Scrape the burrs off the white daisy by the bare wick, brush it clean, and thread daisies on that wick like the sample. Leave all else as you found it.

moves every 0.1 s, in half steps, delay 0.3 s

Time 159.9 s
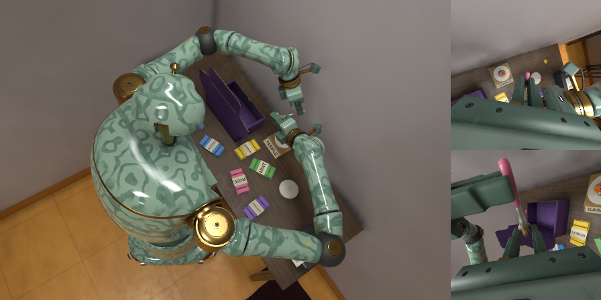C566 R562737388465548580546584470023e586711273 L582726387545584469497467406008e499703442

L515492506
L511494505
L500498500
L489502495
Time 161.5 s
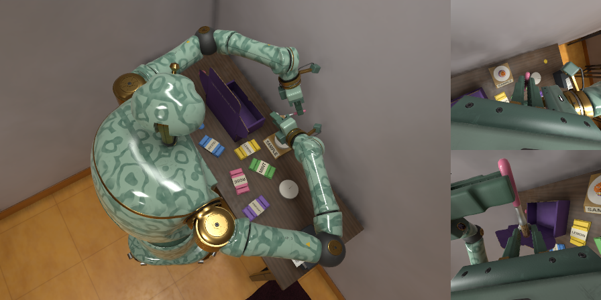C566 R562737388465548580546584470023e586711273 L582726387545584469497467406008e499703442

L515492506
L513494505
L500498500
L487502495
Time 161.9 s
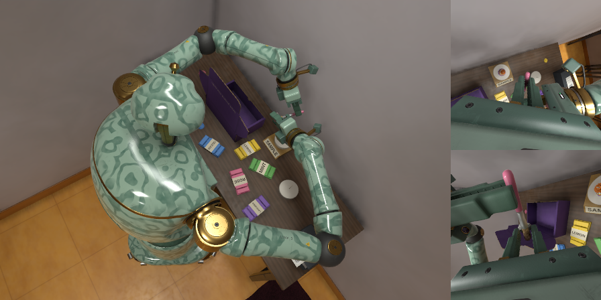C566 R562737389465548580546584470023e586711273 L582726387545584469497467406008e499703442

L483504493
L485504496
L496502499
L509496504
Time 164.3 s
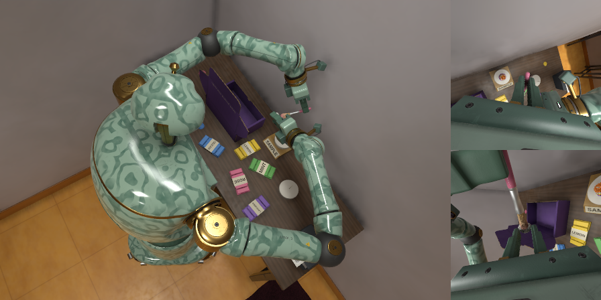C566 R562737388465548580546584470023e586711273 L590723389545584469497467406008e503701437

hold
L498498499
L495500503502502501500
L482510522509514498500
L465520547518530494500
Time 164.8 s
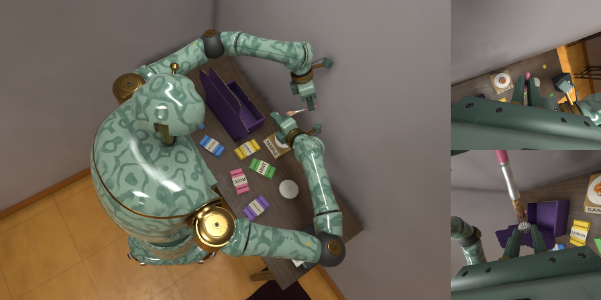C566 R562737388465548580546584470023e586711273 L592722390545584469497467406008e505700435

L447532569526542495500
L435540582531550494500
L428544586530552496500
L426546586530554497500
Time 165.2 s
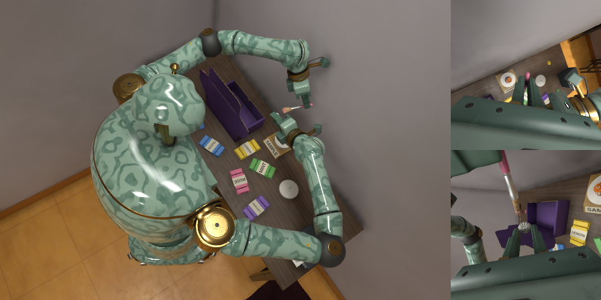C566 R562737388465548580546584470023e586711273 L587725397543585471481477405008e499704442

L426546586530554497500
L426548586530556497500
L423548587528558497500
L424548585527558499500
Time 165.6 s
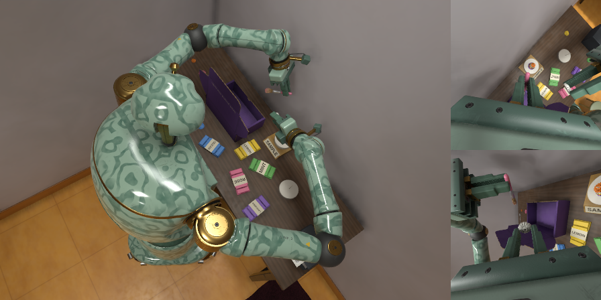C566 R562737388465548580546584470023e585711273 L573734414537589475449497414008e488709451

L424548583527560501500
L424550583524562502500
L422550583524564502500
L422550583524564502500
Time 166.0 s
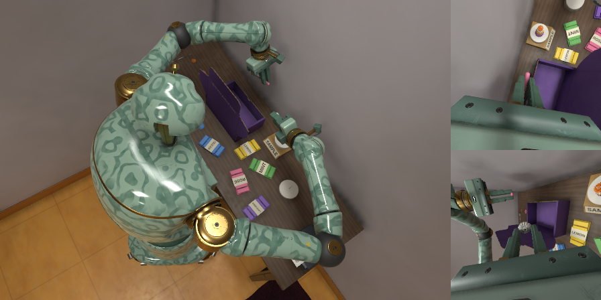C566 R562737388465548580546584470023e585711273 L555746435529594481415516450008e469718459

L424550583522566504500
L424550583520566503500
L425550582519566505500
L425552582519568507500e457524497
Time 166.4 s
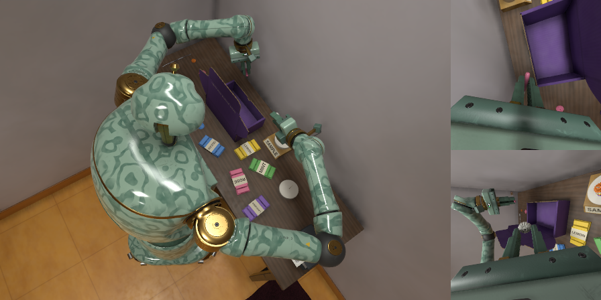C566 R562737388465548580546584470023e586711273 L538757454520597486402520500008e455723462

L427552582517568507500
L429554583514568508500
L431554583512566509500
L431556583510562509500
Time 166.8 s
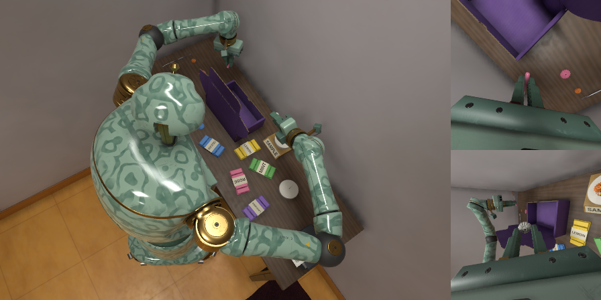C566 R562737388465548580546584470023e586711273 L522769473511599492415513551008e445728461

L435558582509554506500
L439560581507542506500
L450558572505524503500
L461554560
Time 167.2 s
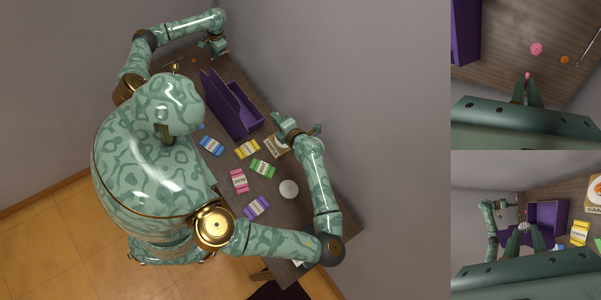C566 R562737388465548580546584470023e586711273 L508780489503600497444505583008e441731460

L475546541
L486536523502500501500
L495520511
hold
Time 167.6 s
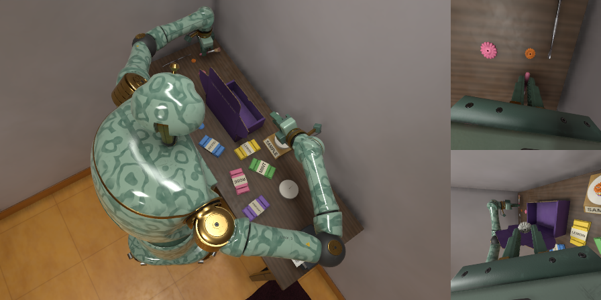C566 R562737388465548580546584470023e586711273 L496794506500600499462501592008e442735459

hold
hold
hold
hold
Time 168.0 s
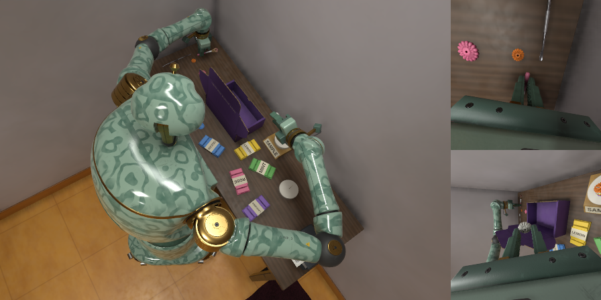C566 R562737388465548580546584470023e586711273 L495798509500600500462500592008e443736458

hold
L502498499
hold
L500498500
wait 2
L498500499500500500517
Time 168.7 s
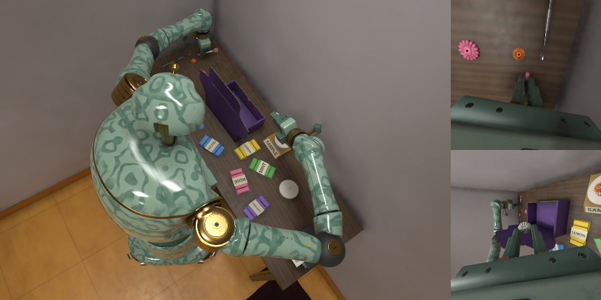C566 R562737388465548580546584470023e586711273 L495798509500600500462500592008e443736458

hold
hold
L501498498
L497486495500496500503
L491464487500490500500
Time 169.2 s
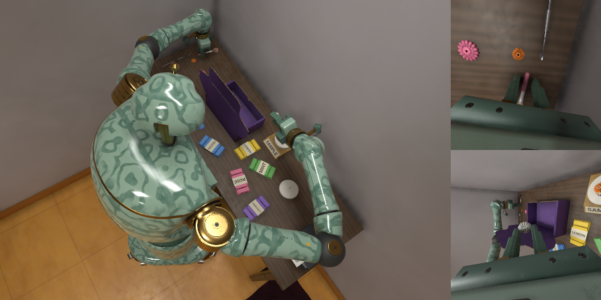C566 R562737388465548580546584470023e586711273 L495798509500600500462500592025e443736458

L477450471500478500510
L458448448501460498500
L444456429501446498514
L437470417500438500500
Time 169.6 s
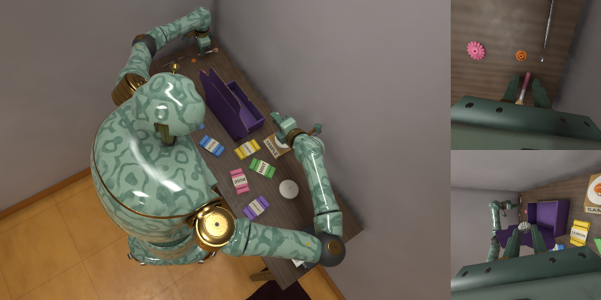C566 R562737389465548580546584470023e586711273 L493792505500600500454499589038e437733459

L436486413498434499508
L432498414498434499500
L429508417498440499500
L428516421498450499500
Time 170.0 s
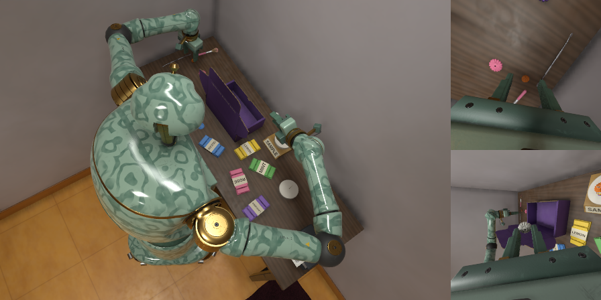C566 R562737388465548580546584470023e586711273 L481785491500600501423499564060e419723458

L432520428496466499500
L440520439496482499500
L452520454498492499500
L466522470
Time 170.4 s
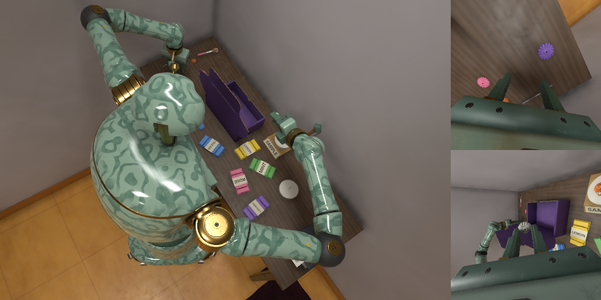C566 R562737388465548580546584470023e586711273 L466788473500600501404500528060e406700455

L482520483
hold
hold
hold
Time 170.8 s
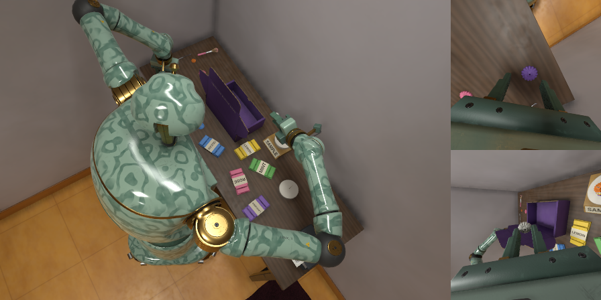C566 R562737388465548580546584470023e586711273 L457793465500600500402500522060e404690452

L494510498500500500492
L492522500500500500486
L494524500
L496520499
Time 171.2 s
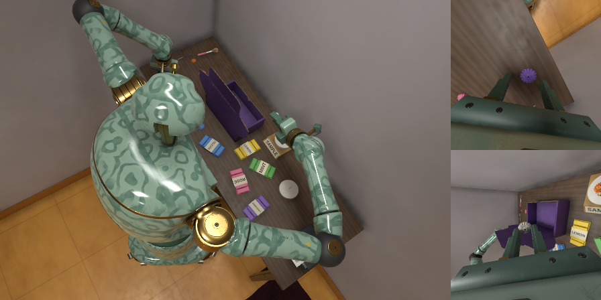C566 R562737388465548580546584470023e586711273 L456794464500600500402500522052e404690452

L498510499
hold
hold
L501500498500500500487
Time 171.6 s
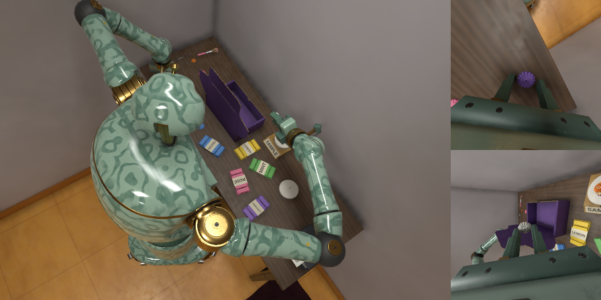C566 R562737388465548580546584470023e586711273 L455799464500600499402500522046e404693453

hold
hold
L498498499500500500497
hold
hold
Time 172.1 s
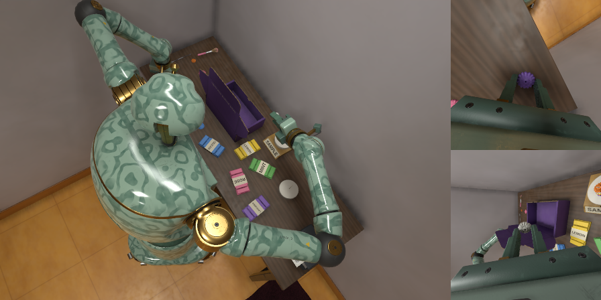C566 R562737388465548580546584470023e586711273 L455799464500600499402500522035e404693453

L500500500
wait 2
R499504489495498495500 L509468504
R500512477490496489500 L520436511e492476490
R498518467486494484500 L537420518
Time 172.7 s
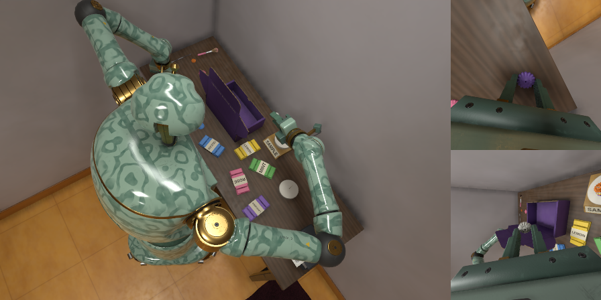C566 R562737388465548580546584470023e586711273 L455799464500600499402500522035e404693453

R498520462483492479500 L553416520
R499520458481490478500 L559414520
R497522456479490478500 L560412514
R498522454478490480500 L561408504
